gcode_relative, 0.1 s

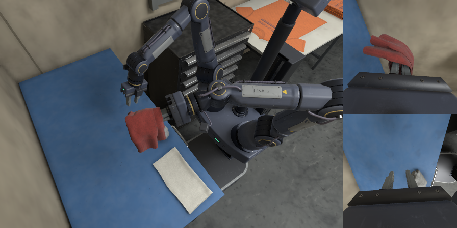R 479 -270 1050, 25 0 -97, -96 -9 -25, 33. L 530 12 1307, 93 -27 -25, 22 -12 97, 5. Base. Camera 662 313 1836, -32 -45 -83, -83 55 2

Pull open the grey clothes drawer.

T1 G91 G1 X-0.5 Y0.3 Z0.3
T2 G91 G1 X-0.6 Y0.4 Z0.2 A0.0 B0.0 C0.0 S0.0
M100 (base) -21.9 10.4 0.1
